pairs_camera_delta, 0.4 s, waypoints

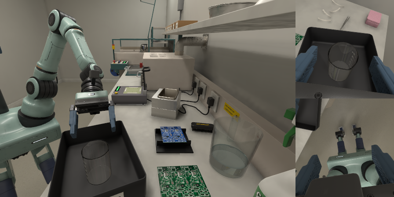R -388 -103 306, 0 92 39, -71 27 -65, 94. L -151 86 411, 25 77 -58, -96 11 -26, 94. Camera 375, 0 -92 -39

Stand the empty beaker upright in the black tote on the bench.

R: position x=+0 y=+0 z=+0 | L: position x=-7 y=-29 z=+17 rotation rx=+0.1 ry=+0.2 rz=+0.0
